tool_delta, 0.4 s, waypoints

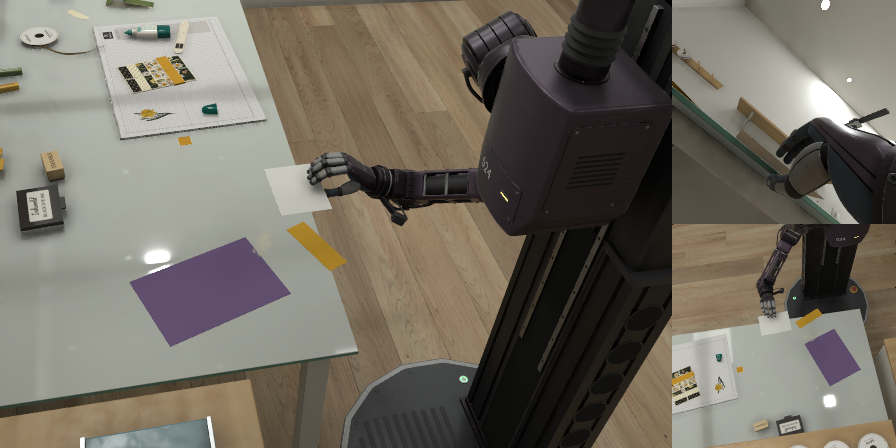R 49 913 1078, -92 26 -29, -25 -97 -8, 23, tips 13 22 105, 18 57 105, 3 57 105, -11 58 102, -23 59 92. Camera 1664, 6 68 73, 100 -9 0

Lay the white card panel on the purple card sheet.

R500500501500500500493t500505500i500495500m500495500r500495500l500495500
